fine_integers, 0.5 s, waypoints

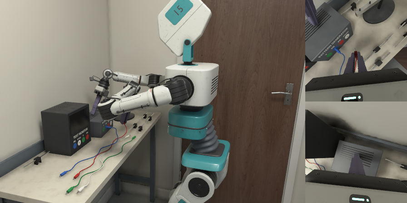R 662 0 118, 19 41 -89, 35 -88 -33, 0. L 474 -51 71, 39 -20 -90, -46 -89 0, 10. Base. Camera -253 1155 561, 39 -89 -25, -91 -41 1
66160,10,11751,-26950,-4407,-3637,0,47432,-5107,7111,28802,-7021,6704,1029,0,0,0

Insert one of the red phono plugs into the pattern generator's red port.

65961,-308,10777,-27088,-4368,-3392,19,49801,-4648,5716,30862,1940,7117,0,1,0,0
